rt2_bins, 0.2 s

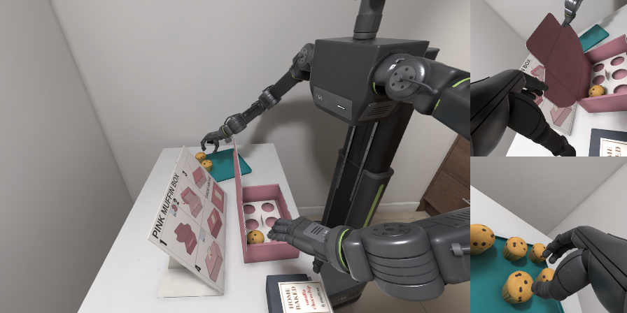R 514 -310 135, 24 -15 -96, 82 -50 28, 36, tips 13 15 104, 20 64 105, 5 64 105, -8 34 53, -18 33 47. L 442 365 265, 10 -24 -97, -39 89 -26, 81, tips 13 10 103, 18 -89 104, 3 -90 105, -11 -90 102, -24 -88 86. Base. Camera 622 591 661, -22 -82 -54, -96 28 -4

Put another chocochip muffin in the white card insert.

0 128 128 128 128 128 128 139 128 128 128 128 128 128 128 128 128 128 128 129 128 128 128 128 128 128 128 128 128 0 128 128 128 128 128 128 128 128 128 128 128 128 128 128 128 128 128 128
